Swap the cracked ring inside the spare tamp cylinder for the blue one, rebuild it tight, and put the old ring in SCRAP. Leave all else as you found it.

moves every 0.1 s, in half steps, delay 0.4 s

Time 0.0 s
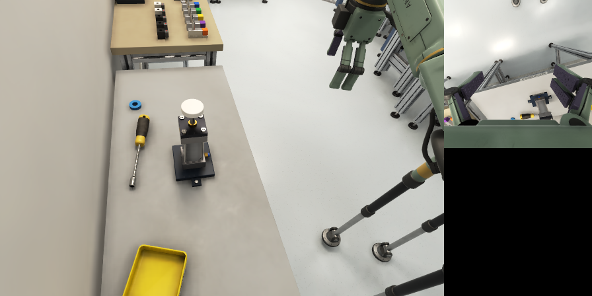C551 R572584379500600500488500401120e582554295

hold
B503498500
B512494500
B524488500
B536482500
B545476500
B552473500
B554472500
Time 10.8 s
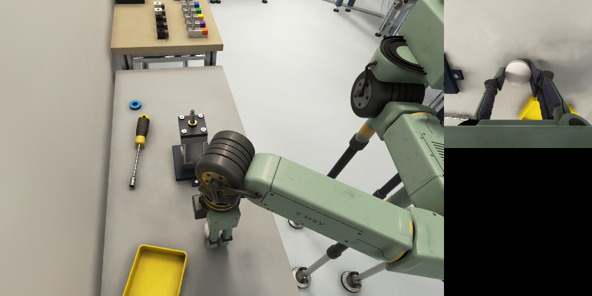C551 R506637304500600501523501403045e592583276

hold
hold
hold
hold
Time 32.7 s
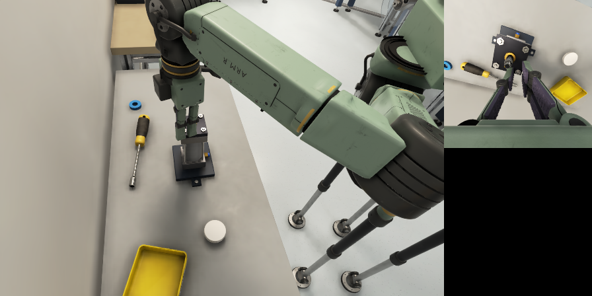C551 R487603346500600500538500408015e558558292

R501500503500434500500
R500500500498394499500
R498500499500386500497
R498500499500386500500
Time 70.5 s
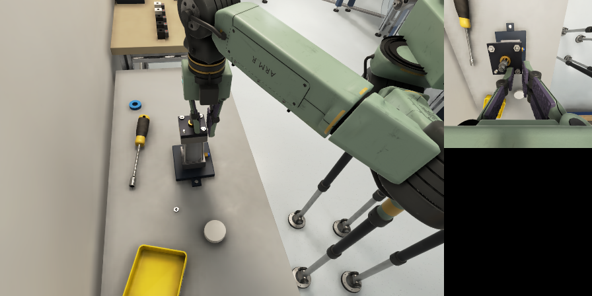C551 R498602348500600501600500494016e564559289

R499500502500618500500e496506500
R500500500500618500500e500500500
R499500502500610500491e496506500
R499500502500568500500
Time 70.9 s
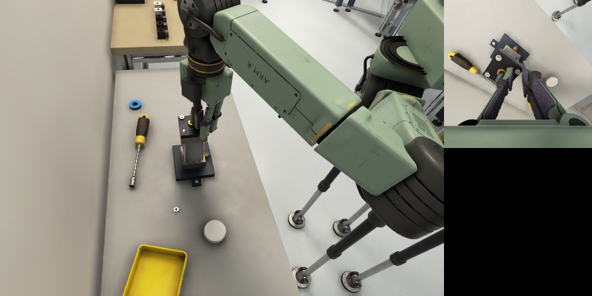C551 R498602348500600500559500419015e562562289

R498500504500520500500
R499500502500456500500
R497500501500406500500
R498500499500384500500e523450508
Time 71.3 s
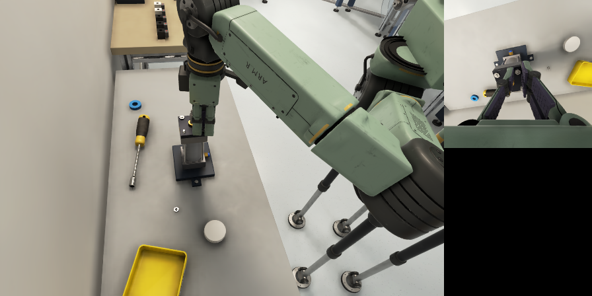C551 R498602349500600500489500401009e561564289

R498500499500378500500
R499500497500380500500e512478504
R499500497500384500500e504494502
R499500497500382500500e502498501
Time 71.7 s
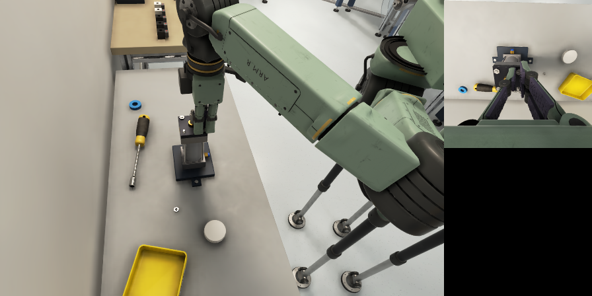C551 R498602349500600500543500410007e564557290

R499500497500382500500e500502500
R501500498500382500500e502496501
R501500498500398500508e496508498
R503500499500480500500e486534492
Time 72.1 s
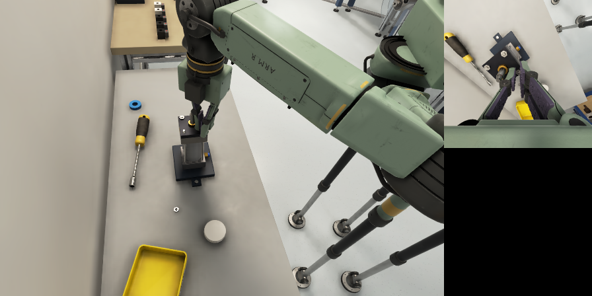C551 R497602348500600500594500467007e566554290

R503500499500568500500
R500500500500610500500
R500500500500616500500e492514498
R500500500499618502500e497502501
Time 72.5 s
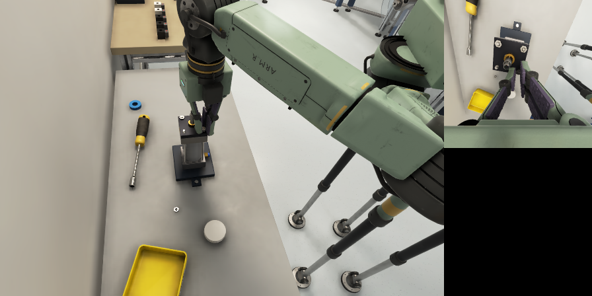C551 R498602348500600500592500540011e566554290

R499500502499616502500e499496502
R499502502500618500500e501494503
R500500500500620500500e499498502
R500500500500618500500e497502501
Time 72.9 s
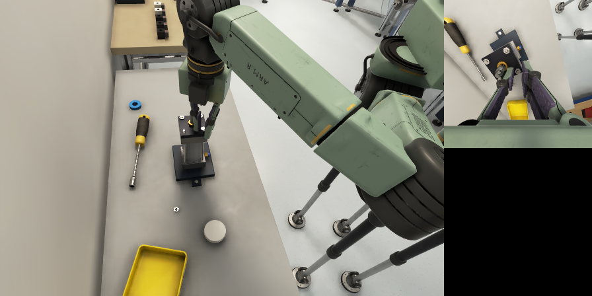C551 R498602348500600500588500452015e563562288

R499500502499610502492e499496502
R499500502499572502500
R501500503500518500500
R499500502500456500500
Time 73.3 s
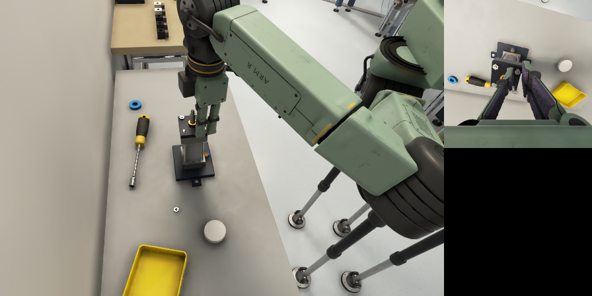C551 R498602348500600501519501402015e562562289

R497500501500406500500
R498500499500384500500e521450511
R498500499500380500497e514466508
R499500497500380500500e506482506
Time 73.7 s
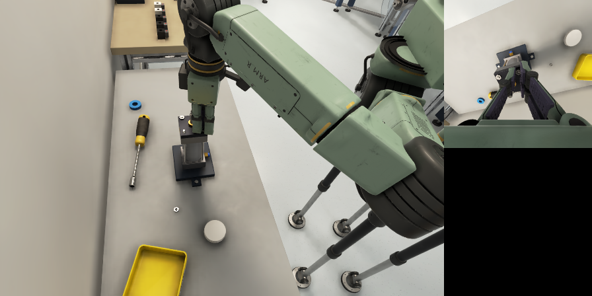C551 R498602349500600500502500400007e563561289

R499500497501382498500e500500500
R499500497500382500500e502496501
R499500497500382500500e503500499
R501500498500382500500e501502498
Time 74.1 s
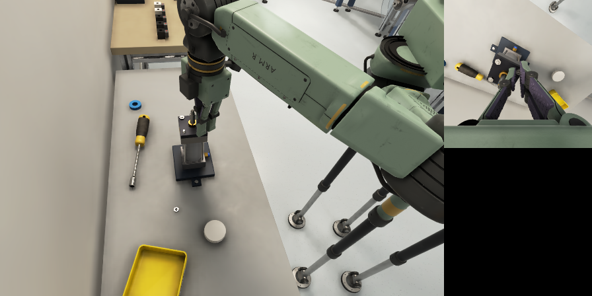C551 R497602349500600500578500438007e566554290

R501500498500398500509e501504498
R503500499500478500500
R503500499500566500500
R500500500500610500500
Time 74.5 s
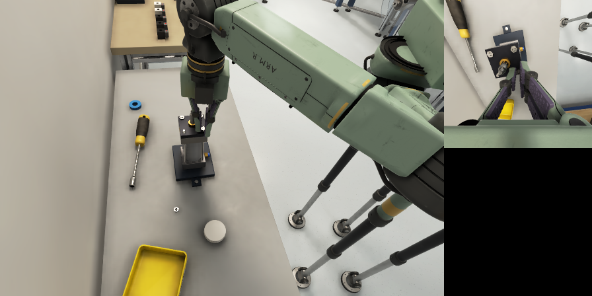C551 R497602348500600500598500521006e566554290

R500500500500618500500e481540494
R499500502500616500500e492514498
R499500502499616502500e498494504
R499500502499618502500e499498502
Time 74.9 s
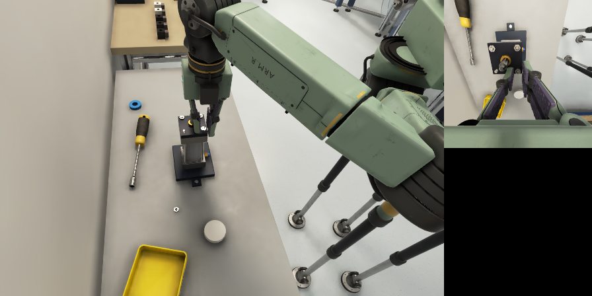C551 R498602348500600500600500506016e565558289

R500500500500620500500e500500500
R500502500500616500500e497504501
R499502502500610500491e496506500
R501500503500572500500
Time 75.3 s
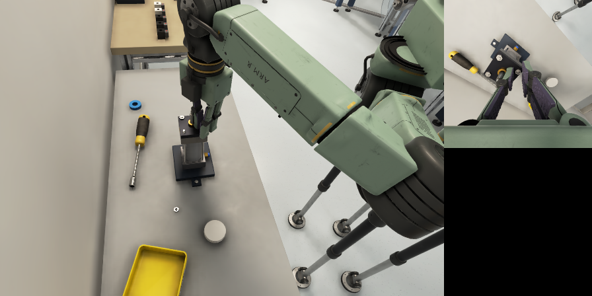C551 R498602348500600500567500426016e562562289

R501500503500528500500
hold
R499500502
hold
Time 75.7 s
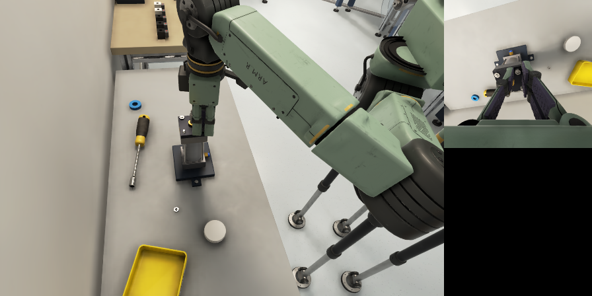C551 R498602348500600501492501400014e562563289

hold
hold
hold
R498500499500450500500e512472504
R498500499500400500500
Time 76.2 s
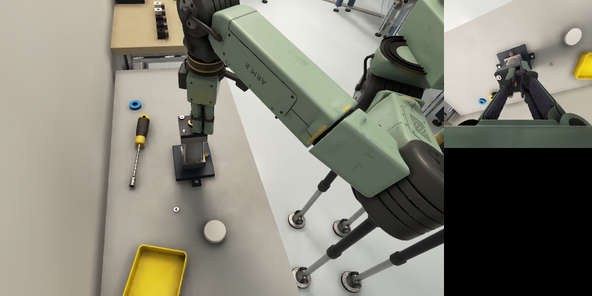C551 R498602349500600500486500401007e561563289

R496500498500382500500
R496500498500380500500
R499500497498380499500e511478506
R499500497498380499500e503500499
R499500497500384500500e503498499
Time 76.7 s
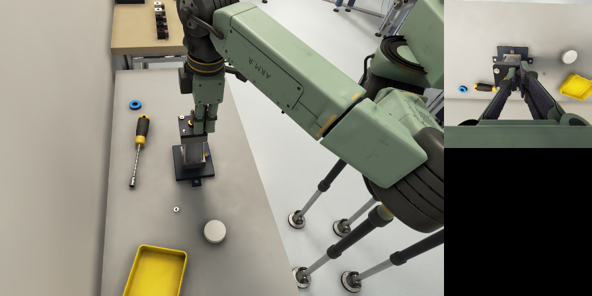C551 R498602349500600501543500410007e564556290

R499500497500382500500e501500498
R499500497500382500500e504496500
R502500496500396500508e501506498
R503500499500480500500
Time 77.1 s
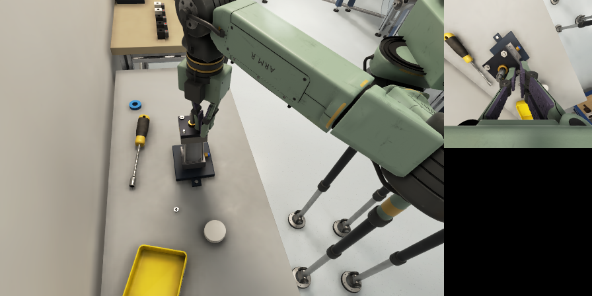C551 R497602348500600501597500477007e566553291

R503500499498568499500
R500500500499610502500
R500500500499618502500e485534494
R500500500500616500500e492516498
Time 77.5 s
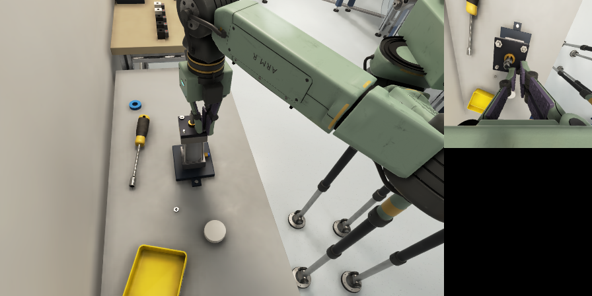C551 R498602348500600501592500540009e566554290

R500500500500616500500e498494504
R497500501500618500500e497500501
R499500502500616500500e499496502
R499502502500620500500e496506500
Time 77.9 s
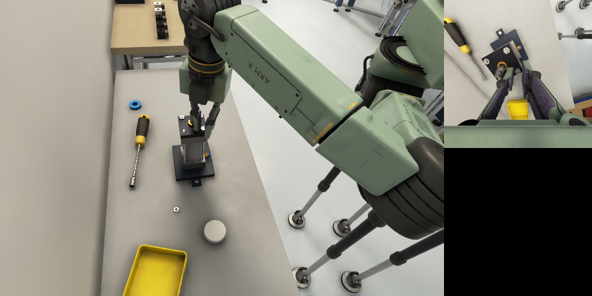C551 R498602348500600500593500462015e563562288

R499502502499610502492e502496501
R499500502499570502500e505488503
R501498503500520500500
R502500501500456500500
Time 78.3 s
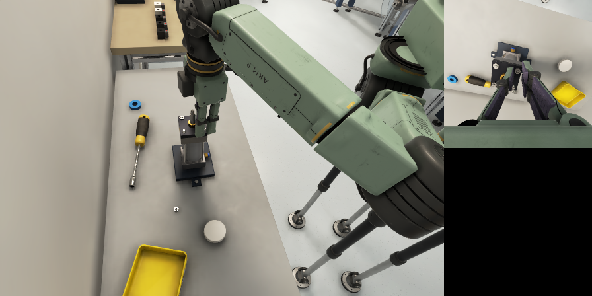C551 R498602348500600500518500402015e562562289

R500500500500406500500
R500500500501386498500
R500500500501380498497e508476507
R500500500500382500497e501492503
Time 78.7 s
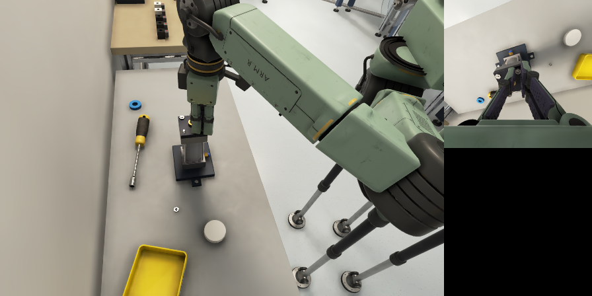C551 R497602348500600500502500400010e563559289

R499500497500384500500e502496501
R499500497500380500500e500502500
R499500497500380500500e502496501
R499500497500382500500e501502498
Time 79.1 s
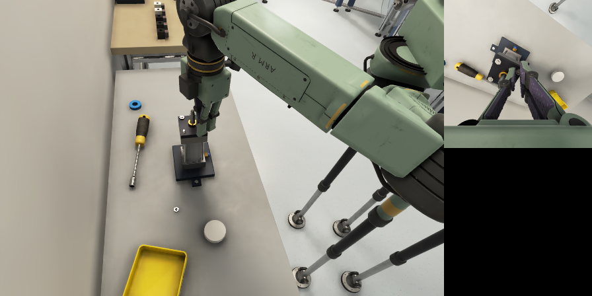C551 R498602349500600500570500429007e565554290

R502500496500398500508
R501500498500482500500
R503500499500570500500
R502500501500610500500
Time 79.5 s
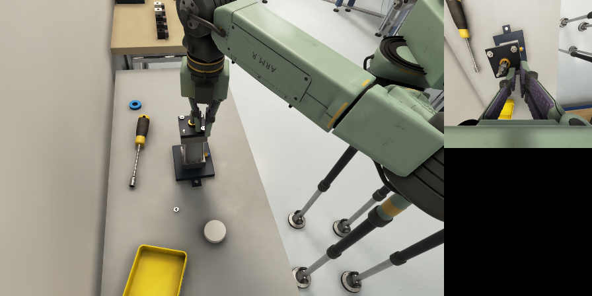C551 R497602348500600500599500511007e566553290

R500500500499616502500
R500500500499616502500e489520499
R498500499498616499500e493508501
R499500502498618499500e496496503
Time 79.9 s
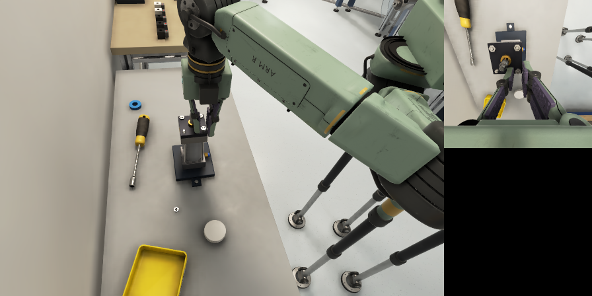C551 R498602348500600501600500494015e564559289

R499500502500616500500e500498500
R500500500500620500500e502496501
R499502502500608500492
R499500502500568500500
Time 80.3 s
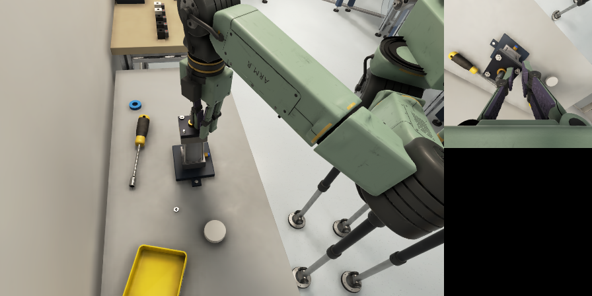C551 R498602348500600500559500420015e562562289

R501500503500522500500
R500500500500458500500e510476503
R497500501500406500500
R496500498500384500500
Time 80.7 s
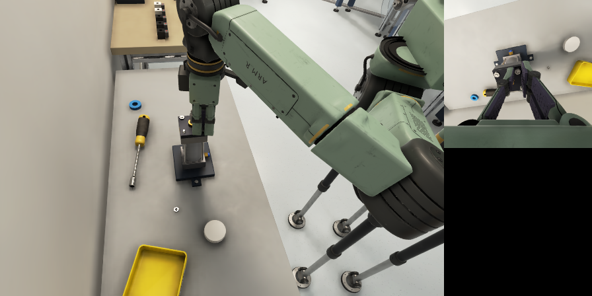C551 R498602349500600500489500401009e561564289

R496500498500380500497
R497500496500380500500e512472507
R499500497498380499500e509482505
R499500497500380500500e502496501
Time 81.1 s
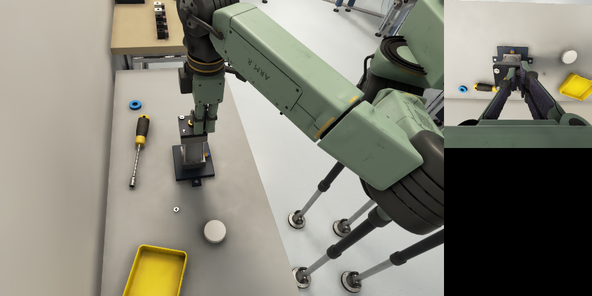C551 R498602349500600501543500410007e564557290

R499500497500384500500e497508496
R499500497500380500500e500500500
R501500498500396500509e496510498
R503500499500470500500e488530493
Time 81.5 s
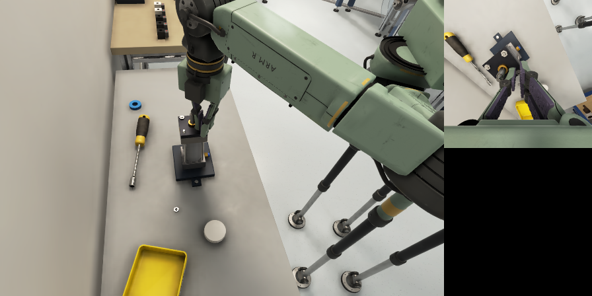C551 R497602348500600500597500477007e566553291

R502500501500554500500
R502500501500590500500
R502500501500596500500e492518498
R500500500499596502500e497502501
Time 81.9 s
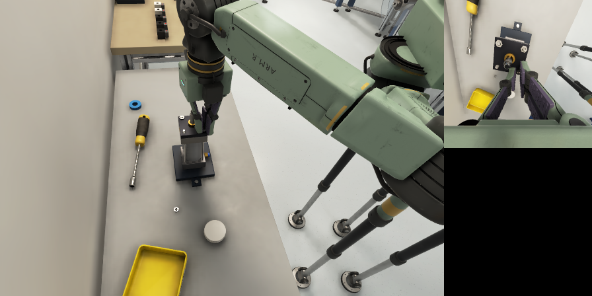C551 R498602348500600501593500537011e565557289

R500500500499590502491
R499500502500558500500
R496500503500514500500
R497500501498458499500
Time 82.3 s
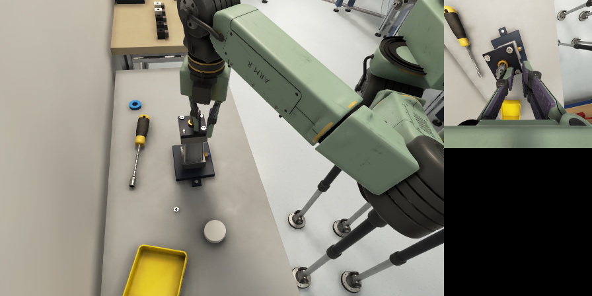C551 R498602348500600501597500477016e563562289

R498500499500410500500
R499500497500390500500
R501500498500396500497e522452510
R500496500500434500500
